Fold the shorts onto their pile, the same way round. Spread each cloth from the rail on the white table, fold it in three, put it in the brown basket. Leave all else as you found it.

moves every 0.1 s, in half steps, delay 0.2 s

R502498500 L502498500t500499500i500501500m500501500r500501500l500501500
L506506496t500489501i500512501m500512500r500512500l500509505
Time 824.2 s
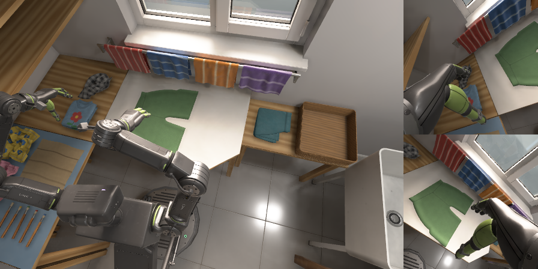C567 R418675330500600500514500599096t515488623i521606624m504606625r487607622l472604602e480656276 L330677358501600500485501401096t515512623i521394624m504394625r487393622l472396602e291665278

L512516492i500513501l500508504
L520530488500502500500t500487501i500512501m500512500r500512500
L528542484t500494500i500505500m500505500r500505500l501504502
L532554482500504500500t500495500i500503500m500505500r500505500l500503501
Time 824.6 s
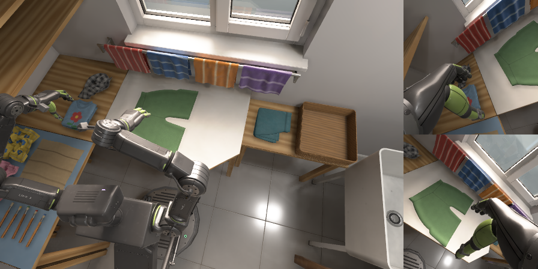C567 R418675330500600500514500599096t515488623i521606624m504606625r487607622l472604602e480656277 L333681357501600500484501401079t515501624i521408626m504406625r487405622l472406607e290666277

R504500498 L536562478t500488500i500506500
L538564476500504500500t500498500i500499500m500501500
L540564476500504500500t500501500i500499500m500501500
L538564478500504500500
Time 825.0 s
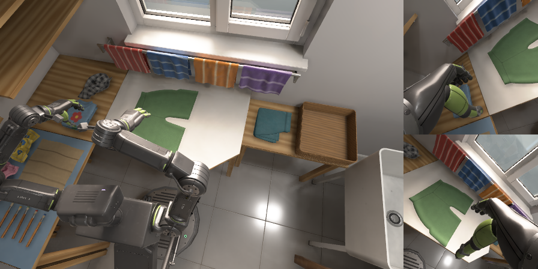C567 R419675330500600500514500599096t515488623i521606624m504606625r487607622l472604602e480656276 L340694352501600501482501402064t515491625i521413626m504410625r488410622l472409608e286669275

L538566478500504500500
L538564476500504500500
L538564476
L536560478500504500500
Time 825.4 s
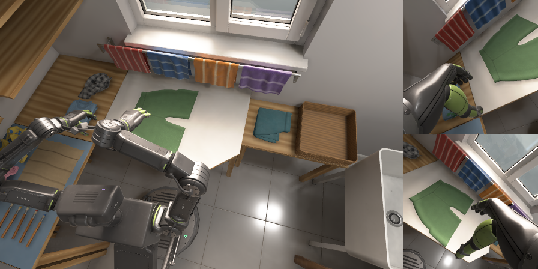C567 R419675330500600500514500599096t515488623i521606624m504606625r487607622l472604602e480656276 L348709348500600501479501402069t515495624i521410626m504411625r488410622l472409608e284671274

L534556480
L528546484498502500500
L520532488498502500500
L512518492
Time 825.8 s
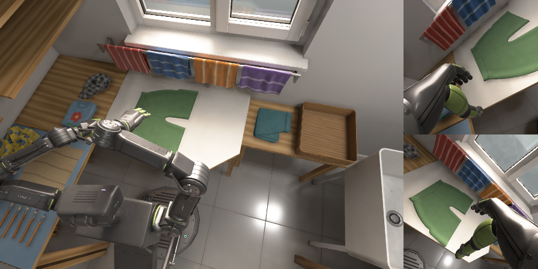C567 R419675330500600500514500599096t515488623i521606624m504606625r487607622l472604602e480656276 L354721344500600501477500403070t515495624i521410626m504411625r488410622l472409608e285670275

hold
L502500500
hold
hold
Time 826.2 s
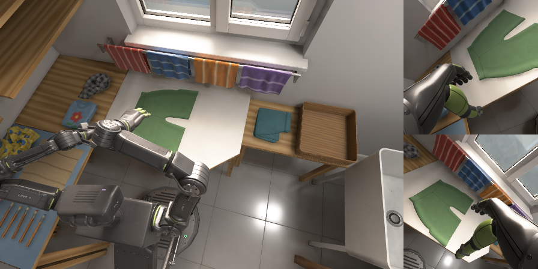C567 R419675330500600500514500599096t515488623i521606624m504606625r487607622l472604602e480656276 L356724342500600500476500403070t515495624i521410626m504411625r488410622l472409608e286669276

hold
hold
L504496500
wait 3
L500498500
L496496504502498498500
L488490508502496496500
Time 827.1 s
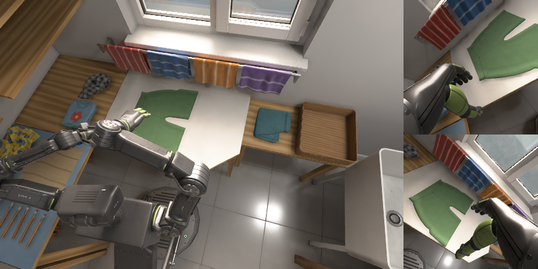C567 R419675330500600500514500599096t515488623i521606624m504606625r487607622l472604602e480656276 L356724342500600500476500403070t515495624i521410626m504411625r488410622l472409608e286669276

L478486512504492494500
L468482518506488492500e480518482
L458478522506486488500e476524478
L448476524506484486500e470534476
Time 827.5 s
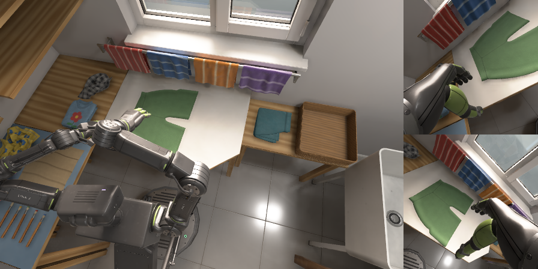C567 R419675330500600500514500599096t515488623i521606624m504606625r487607622l472604602e480656276 L352722345504600502481503402070t515495624i521410626m504411625r488410622l472409608e283673274

L440478526506482484500e466542476
L434480528504482482500e466548478
L428486528504480478500e464558480
L428494528504480476500e464566484
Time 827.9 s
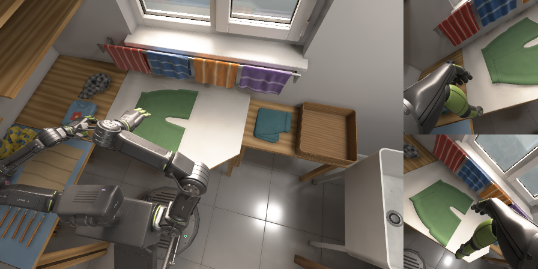C567 R419675330500600500514500599096t515488623i521606624m504606625r487607622l472604602e480656276 L340717351515599508494509401070t515495624i521410626m504411625r488410622l472409608e276682269

L430502530504482476500e466572490
L434512532500484476500e470578500
L442524534498488476500e474582508
L454536538498490476500e480586520
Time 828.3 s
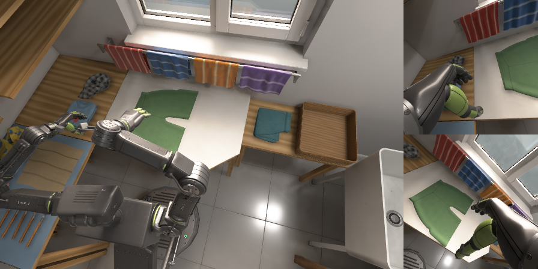C567 R418675330500600500514500599096t515488623i521606624m504606625r487607622l472604602e480656276 L324717357533594513510511401070t515495624i521410626m504411625r488410622l472409608e268698267

L470542542496494476500e488584532
L490548548494498478500e494580546
L510554552492502480500e506578560
Re498498500 L532552556492508484500e514566570
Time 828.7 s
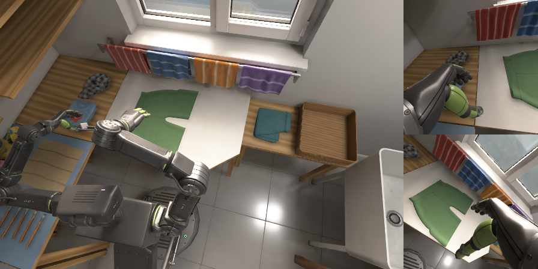C567 R419675330500600500514500599096t515488623i521606624m504606625r487607622l472604602e480656276 L316725366550586513517505402070t515495624i521410626m504411625r488410622l472409608e265717274

L550550558492512490500e524556580
L568540558494514496500e532538586
L582538552492516500500e538526584
L592526550494520506500e546510588
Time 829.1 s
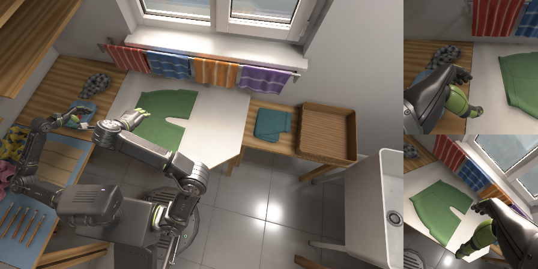C567 R419675330500600500514500599096t515488623i521606624m504606625r487607622l472604602e480656276 L324736378559581503510497401070t515495624i521410626m504411625r488410622l472409608e270730291

L598518546496520510500e552492588
L600508542500520516500e554482580
L594500534502518520500e556476572
L588494528504518524500e556462564
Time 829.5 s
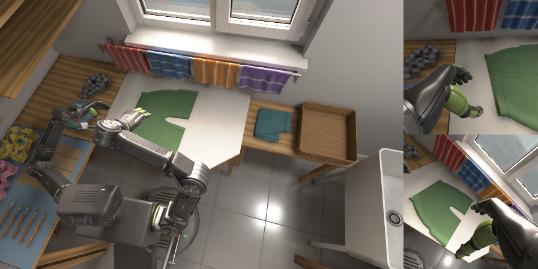C567 R419675330500600500514500599096t515488623i521606624m504606625r487607622l472604602e480656276 L344743389554584491495492400070t515495624i521410626m504411625r488410622l472409608e282729311

Re500500500 L580488524506516526500e558454556
L572482522508514526500e556450546
L562480520510512528500e556446540
L550476516510510528500e554444532
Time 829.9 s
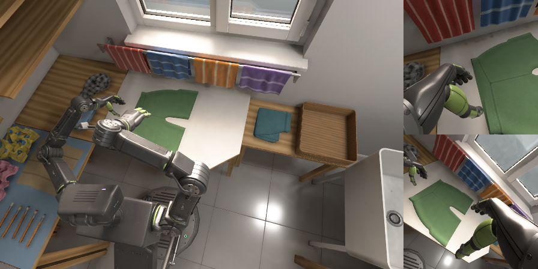C567 R419675330500600500514500599096t515488623i521606624m504606625r487607622l472604602e480656276 L362742395536592487483493402070t515495624i521410626m504411625r488410622l472409608e295719324

L542474514512506526500e548448524
L534476512512504524500e544452518
L526472510510504522500e538456512
L518476508508502520500e534462508
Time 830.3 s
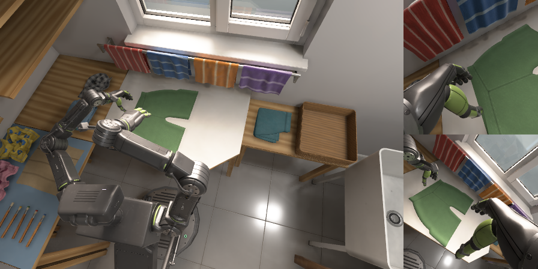C567 R419675330500600500514500599096t515488623i521606624m504606625r487607622l472604602e480656276 L372737400516598493478496403070t515495624i521410626m504411625r488410622l472409608e306708329

L514480506508502516500e526470504
L510482504506502512500
L506486502504500506500
L502494500502500502500
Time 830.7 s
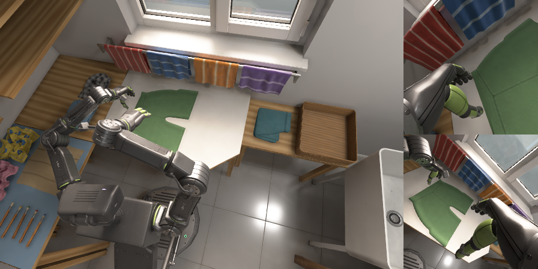C567 R419675330500600500514500599096t515488623i521606624m504606625r487607622l472604602e480656276 L375733402503600498477499403070t515495624i521410626m504411625r488410622l472409608e311702330

R500498498
hold
hold
L502496498
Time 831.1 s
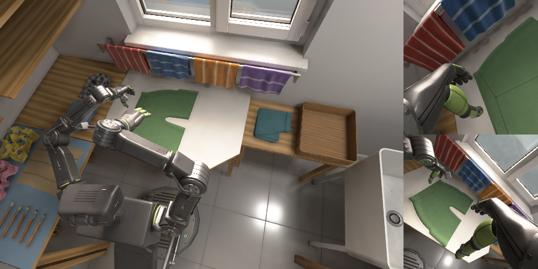C567 R419675330500600500514500599096t515488623i521606624m504606625r487607622l472604602e480656276 L376732402500600499476500403070t515495624i521410626m504411625r488410622l472409608e312701331

R500500498500500502500
R498508498496500508500
R496522500490502520500e520512508
R490540500482504534500e534520510
R484552498474506546500e546532516
R480558492464512560500e556544518
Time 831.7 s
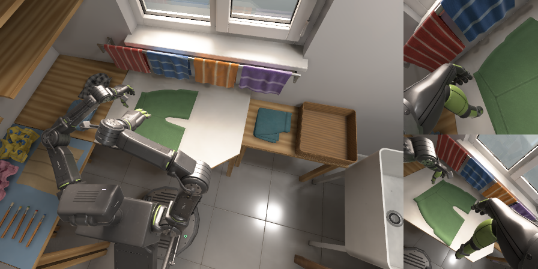C567 R417679330489599494515507599096t515488623i521606624m504606625r487607622l472604602e484658278 L376732402500600499476500403070t515495624i521410626m504411625r488410622l472409608e312701331

R476560484452520572500e568554516
R474552478440530580500e574564512
R478540478426540586500e576574506
R486528482412548590500e578584498
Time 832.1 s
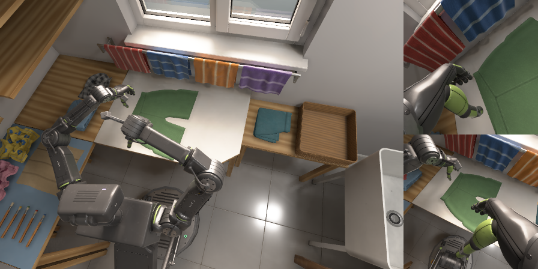C567 R410691327443577470514544589096t515488623i521606624m504606625r487607622l472604602e498670281 L376732402500600499476500403070t515495624i521410626m504411625r488410622l472409608e312701331

R498516492402554588500e576588490
R512510508390560586500e572592480
R530512524382564582500e566590468
R548524538380562574500e558588460
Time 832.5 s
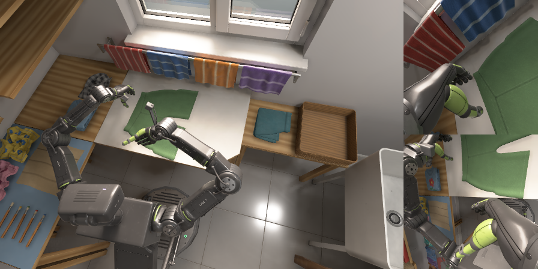C567 R406694325403499475490593536096t515488623i521606624m504606625r487607622l472604602e514688279 L376732402500600499476500403070t515495624i521410626m504411625r488410622l472409608e312701331

R558540544380558568500e548578454
R564558544382554562500
R564568534394548554500
R556572524408540544500
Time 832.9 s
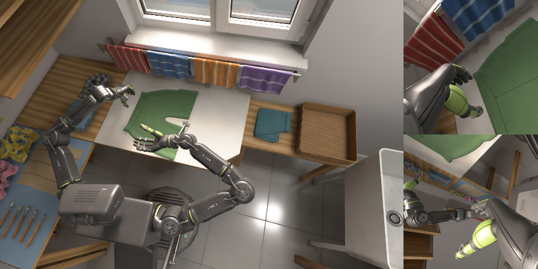C567 R418699336423456545440573468096t515488623i521606624m504606625r487607622l472604602e525706269 L376732402500600499476500403070t515495624i521410626m504411625r488410622l472409608e312701331

R546568514424532536500
R534558506440524528500
R522540500460516518500
R510520498480508508500
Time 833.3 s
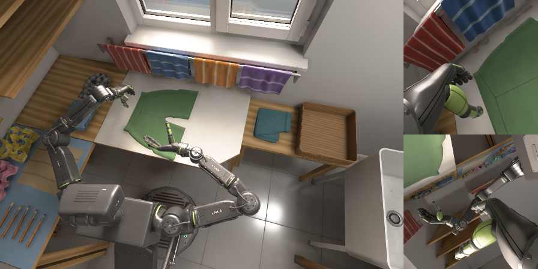C567 R431716343454481587412522458096t515488623i521606624m504606625r487607622l472604602e529715260 L376732402500600499476500403070t515495624i521410626m504411625r488410622l472409608e312701331

R502506498
hold
hold
hold
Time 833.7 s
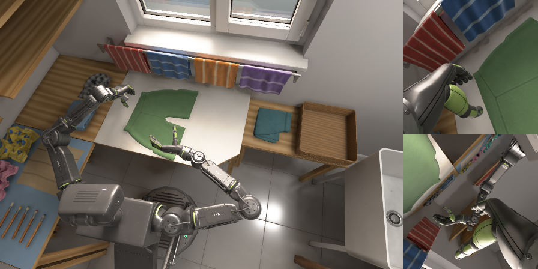C567 R433721343459491591409511460096t515488623i521606624m504606625r487607622l472604602e529716258 L376732402500600499476500403070t515495624i521410626m504411625r488410622l472409608e312701331

hold
R498496496
R496494496
R498496496500502500500
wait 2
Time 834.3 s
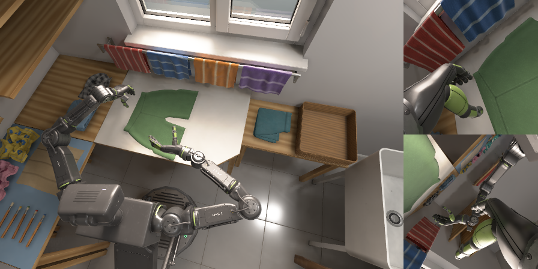C567 R433720342459490591409511460096t515488623i521606624m504606625r487607622l472604602e529715258 L376732402500600499476500403070t515495624i521410626m504411625r488410622l472409608e312701331

hold
R500498504498500500500
R506498520492506504500
R512498542482516508500
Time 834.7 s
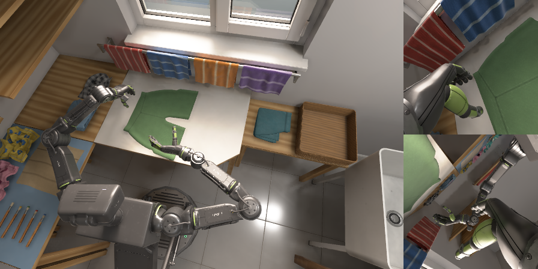C567 R433720343460491591409510461096t515488623i521606624m504606625r487607622l472604602e529715258 L376732402500600499476500403070t515495624i521410626m504411625r488410622l472409608e312701331

R520500564472524512500
R530502586464532516500
R536504600456542522500
R540504606448548530500
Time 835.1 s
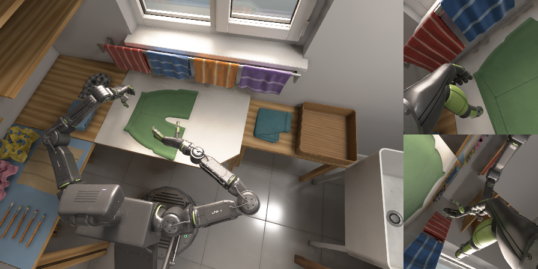C567 R439722357477508597403496477096t515488623i521606624m504606625r487607622l472604602e528712265 L376732402500600499476500403070t515495624i521410626m504411625r488410622l472409608e312701331

R542508606444554538500
R542510602442560542500e462478572
R536514594440564546500e454470574
R526514578442568550500e448474574
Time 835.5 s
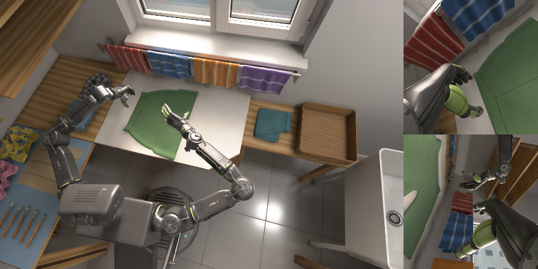C567 R449726380508546588408470524096t515488623i521606624m504606625r487607622l472604602e521708280 L376732402500600499476500403070t515495624i521410626m504411625r488410622l472409608e312701331

R516516560442570552500
R504518542446568550500
R492518526450566548500
R482516510454562542500
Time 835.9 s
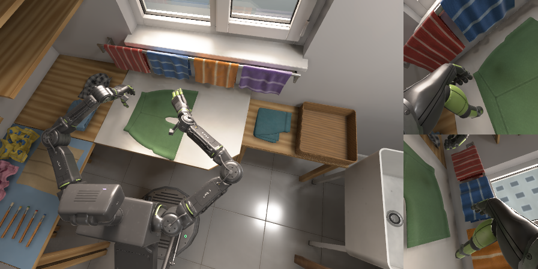C567 R454731393520580556442463573096t515488623i521606624m504606625r487607622l472604602e513704291 L376732402500600499476500403070t515495624i521410626m504411625r488410622l472409608e312701331

R474514500458558536500
R472510492462550530500
R472508486468542524500
R476504486476532516500
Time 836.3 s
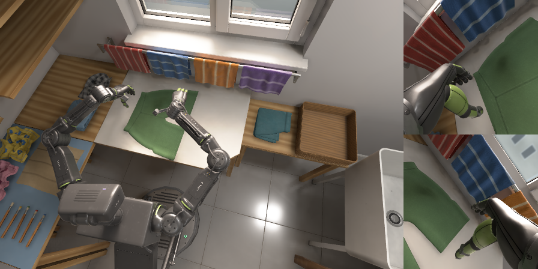C567 R449736393508599514496486599096t515488623i521606624m504606625r487607622l472604602e497700305 L376732402500600499476500403070t515495624i521410626m504411625r488410622l472409608e312701331

R484502488484520510500
R492500492492512506500
hold
R500498498
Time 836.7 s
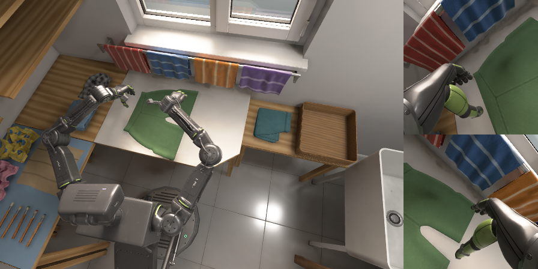C567 R445737390500600500515500599096t515488623i521606624m504606625r487607622l472604602e491699309 L376732402500600499476500403070t515495624i521410626m504411625r488410622l472409608e312701331

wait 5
R502498496
hold
hold
hold
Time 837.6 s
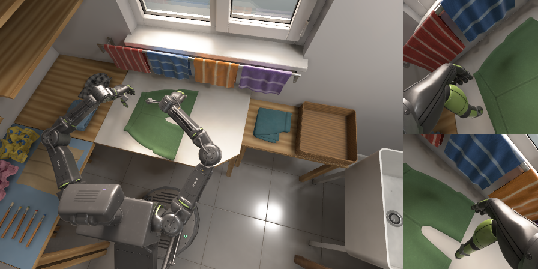C567 R445737390500600500515500599096t515488623i521606624m504606625r487607622l472604602e491699309 L376732402500600499476500403070t515495624i521410626m504411625r488410622l472409608e312701331

B504501498
B515502493
B529504487
B540506482
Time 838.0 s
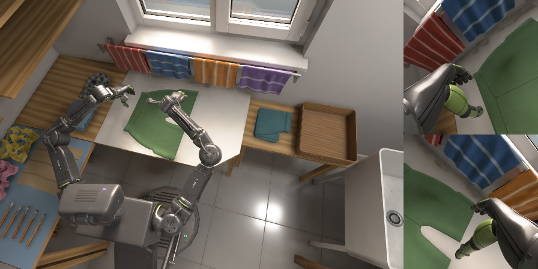C567 R445736391500600500516500599096t515488623i521606624m504606625r487607622l472604602e492699309 L376731403500600500476500403070t515495624i521410626m504411625r488410622l472409608e312701331

B545507479
R500502504 B543507480
B536505483
L499490486 B525504488
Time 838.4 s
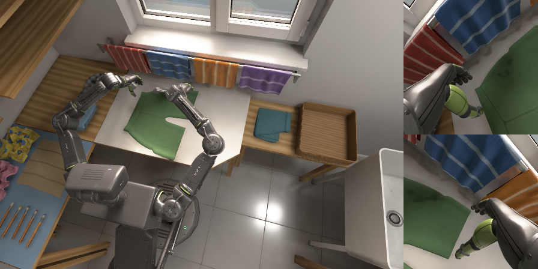C567 R454737407500600500521500598096t515488623i521606624m504606625r487607622l472604602e495699320 L386733423500600499470499404070t515495624i521410626m504411625r488410622l472409608e318701351

hold
hold
L497492492502500500500
hold
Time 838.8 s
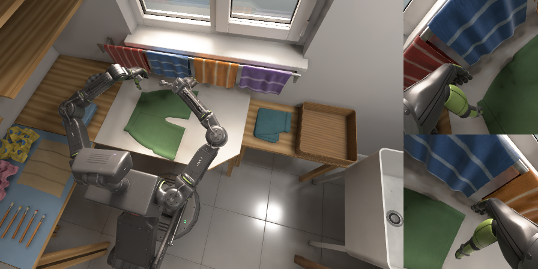C567 R458737413500600500524500597096t515488623i521606624m504606625r487607622l472604602e498699327 L391732431500600499468499405070t515495624i521410626m504411625r488410622l472409608e320701365

hold
hold
hold
hold
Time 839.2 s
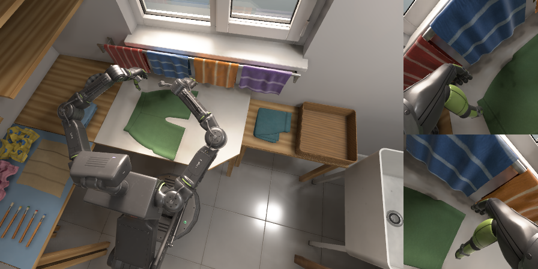C567 R458737413500600500524500597096t515488623i521606624m504606625r487607622l472604602e498699327 L390732431500600500468500405070t515495624i521410626m504411625r488410622l472409608e321701365

hold
hold
R501504508t500505501i500495501m500494500r500494500l500496502 L494506501t500496500i500504500m500505500r500505500l500505501
R501512516t500512501i500488501m500488500r500488500l500491505 L488514503500498500500
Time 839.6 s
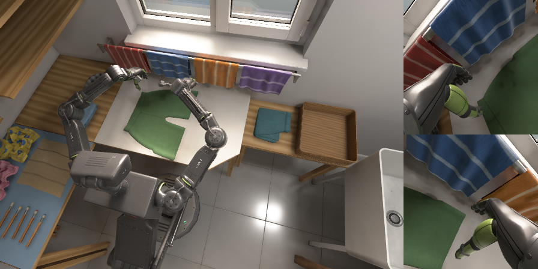C567 R458737413500600500524500597096t515488623i521606624m504606625r487607622l472604602e498699327 L390732431500600500468500405070t515495624i521410626m504411625r488410622l472409608e321701365

R500520524i500486501m500488500r500488500 L480524506500496500500t500496500i500504500
R501526532t500513500i500488500m500488500r500488500l501494503 L476532506500494500500t500496500m500501500
R503530536t500511500i500490500m500488500r500489500l501491503 L477538508500494500500t500486499i500506499m500503499
R503534536t500513501i500495500m500496500r500493500 L479542508500494500500t500495500i500502500m500502500
